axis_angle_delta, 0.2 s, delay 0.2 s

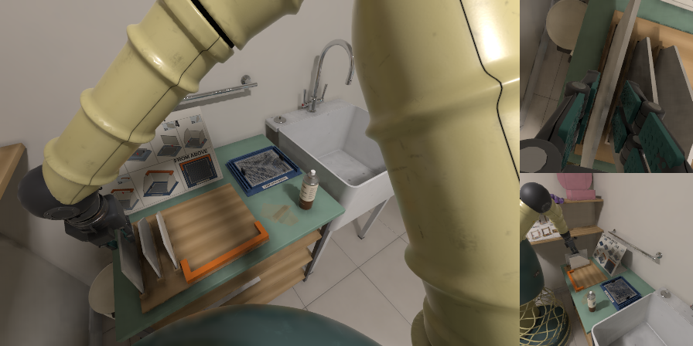R 365 368 153, 21 21 -95, 59 -81 -5, 26. Base. Camera 132 6 599, 73 5 -68, 7 -100 0

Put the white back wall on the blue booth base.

position: 0.4 0.4 -1.3; rotation: 0.84 -0.45 0.30 0.1
base: 0.0 0.0 0.0
